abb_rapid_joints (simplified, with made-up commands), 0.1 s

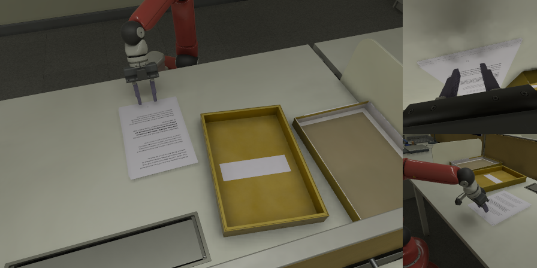R joints 71 -3 -14 99 20 62 -46, 166 -444 37, 35 -35 -87, 70 71 0, 43. Torso joints 165. Camera 682 -983 762, -30 54 -79, 88 48 0
MoveAbsJ [71.2,-3.0,-13.7,99.2,20.4,61.9,-46.5], v10, fine, tool0;
g_MoveTo 43.1;
Set_torso [165.4];

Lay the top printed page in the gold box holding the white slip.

MoveAbsJ [71.2,-3.0,-13.9,100.0,21.0,61.0,-47.4], v50, fine, tool0;
